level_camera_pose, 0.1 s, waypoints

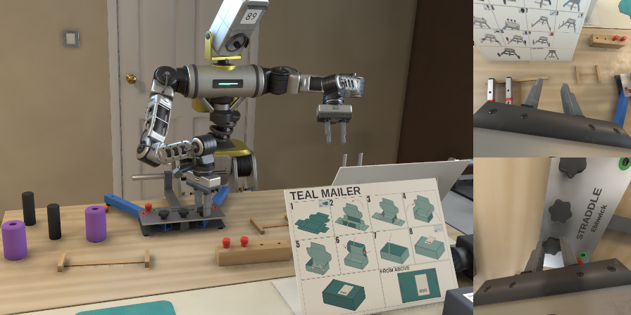R -83 610 1473, 0 100 0, -67 0 74, 30. L 345 417 1649, 3 81 -59, -100 1 -5, 36. Base. Camera 670, 1 28 96, 100 -4 0
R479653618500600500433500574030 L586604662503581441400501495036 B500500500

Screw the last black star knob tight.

R479652618500600500437500578026 L586604662503581442400501496036
